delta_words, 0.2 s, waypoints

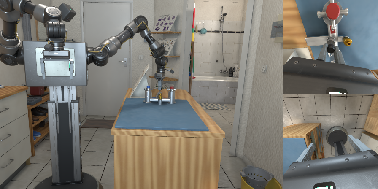R -383 148 1032, 0 100 0, -98 0 -19, 110. L 149 311 1686, 0 100 0, -32 0 -95, 23. Base. Camera 1292, 1 21 98, 100 -3 0

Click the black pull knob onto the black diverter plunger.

R right 0 L down 10 tipaway 0 close 23 B500500500
